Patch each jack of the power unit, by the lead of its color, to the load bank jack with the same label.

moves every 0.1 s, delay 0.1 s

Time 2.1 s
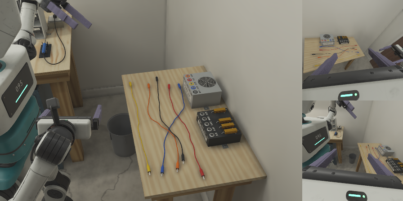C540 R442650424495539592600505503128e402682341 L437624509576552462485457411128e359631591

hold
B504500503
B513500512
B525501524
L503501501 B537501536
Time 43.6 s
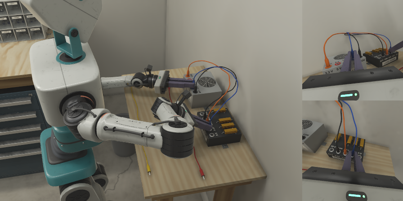C540 R558718470574562525531500405011e517644386 L549708529597491477477500403011e411729559

L500518500
hold
R498514499498500505500
hold
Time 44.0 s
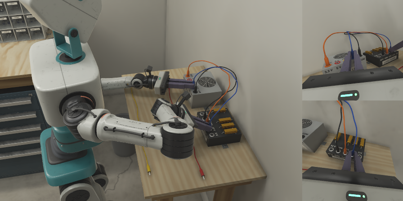C540 R558719470574562525532500405011e517645386 L549709529597492477477501403011e411729558

hold
R498509499e500497501 L501509500500500504500
R499505499499500503500e500495501 L501505500500500503500
R499502500 L500502500500500502500e499502495
R500499500500500501500 L500499500500500500500e499503495
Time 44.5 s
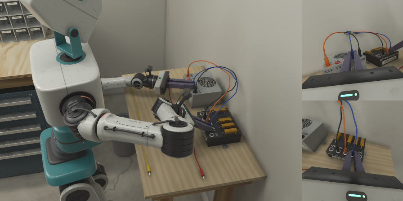C540 R558719470574563524531500405011e517644386 L549709529597493477477500403011e411729558

hold
hold
hold
hold
L500498500
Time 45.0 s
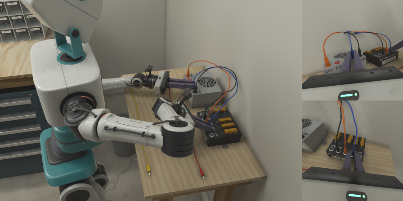C540 R558719470573564524531500405011e517644386 L549709529597493477477500403011e411730556

hold
hold
R500499500500500500510 L500498500500500500510
hold
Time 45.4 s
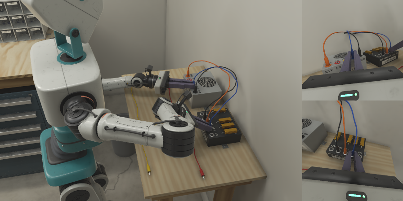C540 R558719470573564524531500405011e517644386 L549709529597494477477500403011e411730556

L500497500500500499500
hold
hold
hold
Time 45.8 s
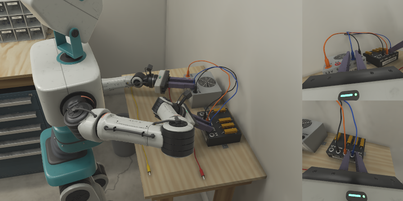C540 R558719470573564524531500405021e517644386 L549708529597493477477500403021e411730556

R497497499499499500500 L497498500501500501500
R492489497497498501500 L492491502503501502500e496501496
R489486496495496503500 L489487503506502505500e497499501
R488491497492494505500 L488491502511504508500e501495512
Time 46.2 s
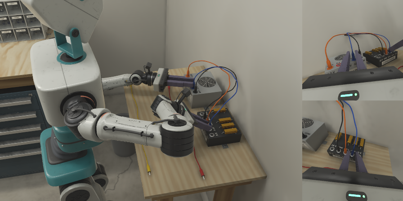C540 R556716469572565524534498406021e516642385 L547705529597496476476503403021e410730555

R489496497490493506500 L490496502514505510500e506491521
R491499497489492507500 L491499503514505511500e510488525
R492500495489492507500 L491500503514505511500e512486527
R493500493490492506500e497497495 L491501504514505511500e514483527
